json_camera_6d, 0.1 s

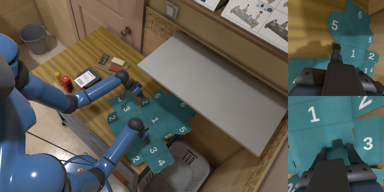R -2 227 1300, 17 38 91, 55 73 -41, 66. L -8 7 1375, 51 51 70, 51 47 -72, 0. Base. Camera 1241, 7 -52 -85
{"right": {"position": [-0.002, 0.227, 1.300], "rotation": [0.818, -0.570, 0.080, 0.548, 0.730, -0.409], "gripper": 0.066}, "left": {"position": [-0.008, 0.007, 1.375], "rotation": [0.694, -0.719, 0.022, 0.513, 0.473, -0.717], "gripper": 0.000}, "base": [0.000, 0.000, 0.000]}

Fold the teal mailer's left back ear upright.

{"right": {"position": [-0.004, 0.234, 1.310], "rotation": [0.820, -0.566, 0.087, 0.548, 0.730, -0.408], "gripper": 0.066}, "left": {"position": [0.010, 0.030, 1.366], "rotation": [0.695, -0.719, 0.025, 0.512, 0.471, -0.718], "gripper": 0.001}, "base": [0.000, 0.000, 0.000]}
